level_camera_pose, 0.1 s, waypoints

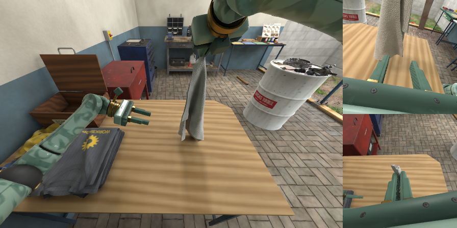R 101 91 389, 0 63 78, 98 -15 12, 4. L -106 349 362, 94 35 -1, -1 -1 -100, 44. Base. Head 0 42. Camera 1387, 0 67 74, 100 0 0
R525523347500563578598485512004 L473587340594535499499499400044 B500500500 E500500

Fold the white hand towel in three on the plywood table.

R525523347500563578598485512003 L483582328591534525526500403041 E496501
